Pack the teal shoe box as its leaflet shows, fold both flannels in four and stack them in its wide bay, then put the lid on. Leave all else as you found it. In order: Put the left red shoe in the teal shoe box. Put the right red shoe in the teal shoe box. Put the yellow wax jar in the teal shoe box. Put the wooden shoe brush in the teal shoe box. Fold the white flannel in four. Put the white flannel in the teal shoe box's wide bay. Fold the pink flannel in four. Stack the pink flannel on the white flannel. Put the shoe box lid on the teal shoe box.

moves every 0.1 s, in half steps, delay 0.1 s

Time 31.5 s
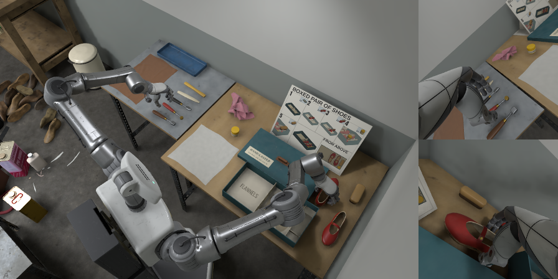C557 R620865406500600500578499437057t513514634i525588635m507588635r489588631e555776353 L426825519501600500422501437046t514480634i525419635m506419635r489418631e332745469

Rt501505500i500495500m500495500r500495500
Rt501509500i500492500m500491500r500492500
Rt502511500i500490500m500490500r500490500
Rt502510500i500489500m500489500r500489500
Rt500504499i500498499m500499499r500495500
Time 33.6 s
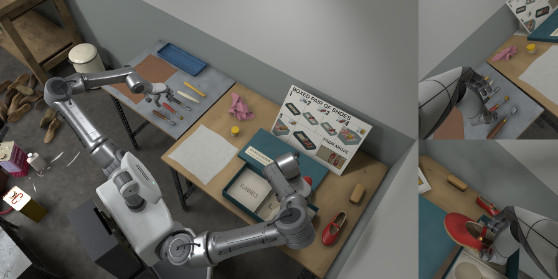C557 R578841395488599511577516438041t514522634i525580635m507578635r489578632e552746326 L426825519501600500422500437046t514480634i525419635m506419635r489418631e332746469

R401506472508500513500t503532490
R424504478504500511500t503532490
R449502485502500507500t503532490
R474502491501500506500t503532490
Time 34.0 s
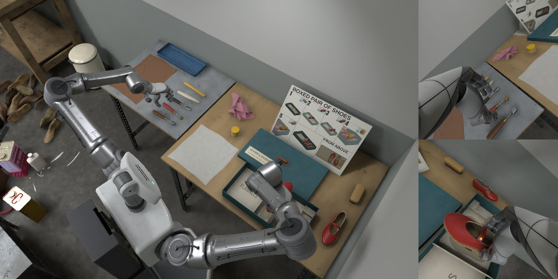C557 R556842389481597517575526439041t514522634i525580635m507578635r489579632e552744317 L426825519501600500422500437046t514480634i525419635m506419635r489418631e332746469

R491500496t503532491
Rt503532491
Rt503532490
R498502496t502532490
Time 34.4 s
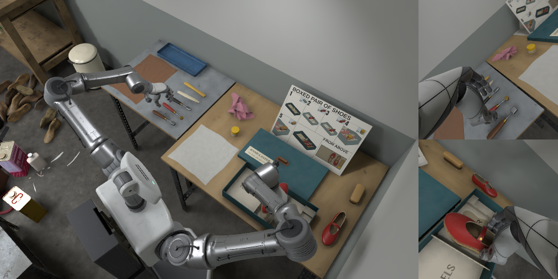C557 R554842388479596517575527439041t514522634i525580635m507578635r489578632e552744317 L426825519501600500422500437046t514480634i525419635m506419635r489418631e332746469

R498524493t502532490
R497548490t502532490
R499560492t502532491e514530518
R499560494t502532491e513530520
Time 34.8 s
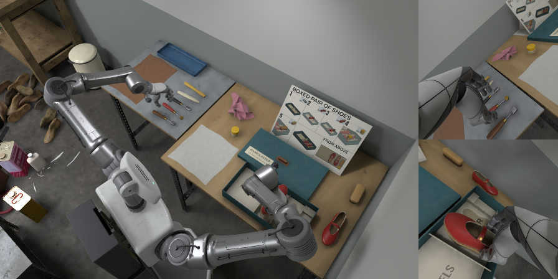C557 R553847387479596516575527439041t514522634i525580635m507578635r489578632e553747318 L426825519501600500422501437046t514480634i525419635m506419635r489418631e332746469

R499550494t502532490e512530517
R498540496t502532490e510526513
R500530497t502532490
R500526497t502532491
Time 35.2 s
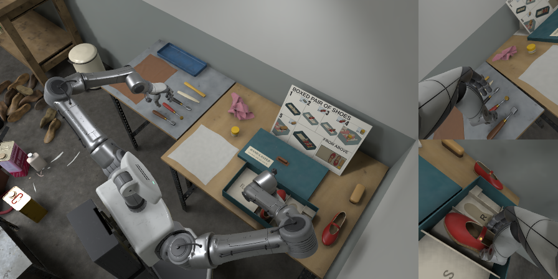C557 R553859387479596517575527439041t514522634i525580635m507578635r489578632e555753322 L426825520501600500422501437046t514480634i525419635m506419635r489418631e332746469

R500514497t502532491
Rt502532491
Rt502532490
Rt502532490
